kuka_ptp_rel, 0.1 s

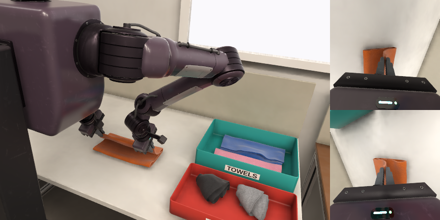R joints 79 36 -130 117 -34 -58 62, 404 -127 893, 55 0 -84, -84 0 -55, 5. L joints 74 36 -123 117 -39 -62 63, 398 117 895, 56 1 -83, 83 1 56, 4. Torso joints 861. Base. Camera -380 -521 1498, 82 36 -44, 42 -91 5

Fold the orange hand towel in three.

R: PTP_REL {A1 -1.64, A2 -0.12, A3 -0.89, A4 -1.11, A5 4.23, A6 -0.88, A7 -3.26}
R: GRIP(6.9)
L: PTP_REL {A1 -0.21, A2 -1.49, A3 -2.37, A4 -1.21, A5 3.14, A6 -0.57, A7 -0.55}
L: GRIP(3.8)
SET_torso({t1 0.8})
